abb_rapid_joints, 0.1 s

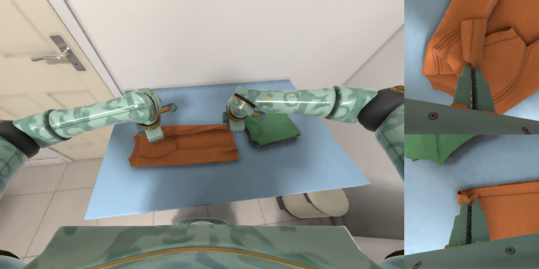R joints 89 32 -100 104 -145 86 -40, 521 -120 39, 30 2 -95, -95 -7 -30, 3. L joints 73 40 -78 118 99 -123 52, 453 180 61, 19 14 -97, -88 -42 -23, 4. Torso joints 284. Base. Head 0 56. Camera 159 0 507, 56 0 -83, 0 -100 0
T_ROB_R: MoveAbsJ [88.9,32.4,-99.6,104.3,-145.4,86.1,-40.4], vmax, fine, tool0;
T_ROB_R: g_MoveTo 3.4;
T_ROB_L: MoveAbsJ [73.1,40.3,-78.3,118.2,99.3,-122.9,52.0], vmax, fine, tool0;
T_ROB_L: g_MoveTo 4.0;
Set_torso [283.9];
Set_base [0.0,0.0,0.0];
Set_head [0.0,56.0];

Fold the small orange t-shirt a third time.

T_ROB_R: MoveAbsJ [88.2,33.3,-100.3,106.9,-149.0,85.7,-37.5], vmax, fine, tool0;
T_ROB_R: g_MoveTo 2.5;
T_ROB_L: MoveAbsJ [68.3,43.1,-76.5,122.7,92.1,-118.6,53.9], vmax, fine, tool0;
T_ROB_L: g_MoveTo 3.8;
Set_base [0.0,0.1,0.0];
Set_head [0.1,56.0];
